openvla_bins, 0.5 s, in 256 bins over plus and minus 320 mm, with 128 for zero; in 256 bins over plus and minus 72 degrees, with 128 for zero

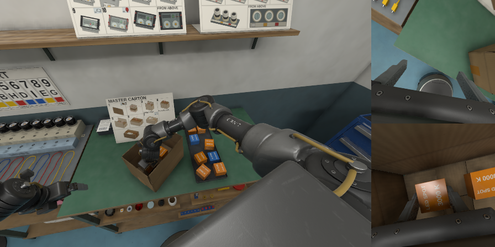R -212 230 760, -29 53 80, 55 -60 59, 57. L -447 274 515, -6 44 90, 88 -40 25, 110. Base. Head -29 45. Camera 760, 0 -70 -71

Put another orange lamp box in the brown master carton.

128 132 132 128 128 128 112 128 128 128 128 128 128 255 128 128 128 128 128
